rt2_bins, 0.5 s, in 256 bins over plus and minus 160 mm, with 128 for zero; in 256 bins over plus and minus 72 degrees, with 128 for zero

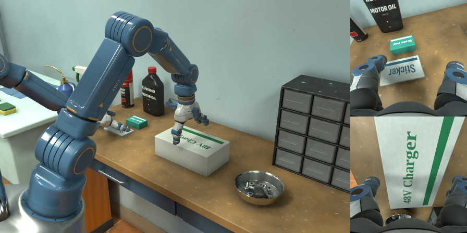R 353 -519 1048, 6 -6 -100, 69 -71 9, 115, tips 0 -64 116, 16 83 109, -15 84 108. L 572 -242 999, 56 -67 -48, -80 -60 -9, 115, tips 0 79 111, 15 -49 123, -15 -77 113. Camera -765 -394 1606, 91 -6 -41, -7 -100 -1

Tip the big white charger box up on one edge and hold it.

0 124 132 99 128 128 128 0 128 128 128 128 128 128 128 128 128 128 128 128 128 128 128 2 128 128 128 128 135 128 128 128 128
